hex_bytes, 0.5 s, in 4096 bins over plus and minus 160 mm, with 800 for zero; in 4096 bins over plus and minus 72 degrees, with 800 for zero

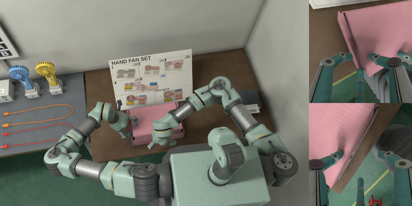R 29 1383 516, -3 99 15, 17 15 -97, 94, tips 0 -56 146, 48 27 147, -47 27 147. L -121 1388 581, 42 91 7, 82 -41 41, 45, tips 0 31 147, 26 -15 146, -26 -15 147. Base. Camera 2299, 0 89 46, 100 0 0

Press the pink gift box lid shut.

7F982E95480080080056E80080080080080080080080080085D6A155D800800800B028007EA7F4800800800800800800800800800
